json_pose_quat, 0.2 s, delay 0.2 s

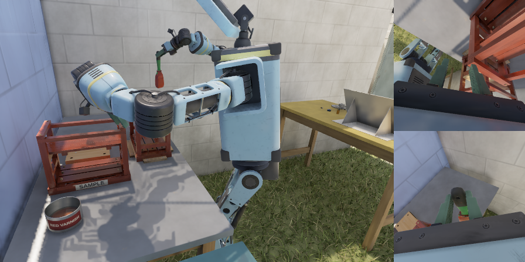R 551 -345 1301, 84 -15 -52, -17 -98 0, 26. L 417 330 1100, -22 -43 -88, 90 -44 -1, 42. Base. Camera -54 1043 1402, 22 -90 -37, -97 -26 4
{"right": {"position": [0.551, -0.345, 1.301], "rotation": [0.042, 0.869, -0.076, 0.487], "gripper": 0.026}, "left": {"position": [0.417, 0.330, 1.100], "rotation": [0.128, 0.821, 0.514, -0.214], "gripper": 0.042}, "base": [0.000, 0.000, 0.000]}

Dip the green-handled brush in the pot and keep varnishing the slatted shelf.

{"right": {"position": [0.550, -0.345, 1.301], "gripper": 0.000}, "base": [-0.002, 0.001, 0.001]}
